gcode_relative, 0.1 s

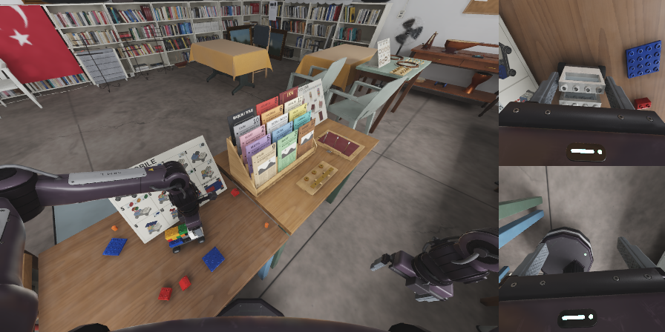R 237 -451 104, -1 0 -100, -63 -77 0, 110. L 431 205 76, 0 0 -100, -92 -38 0, 72. Base. Head 0 46. Camera 135 -1 717, 70 0 -72, 0 -100 0

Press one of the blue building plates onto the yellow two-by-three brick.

T2 G91 G1 X0.5 Y0.1 Z11.8
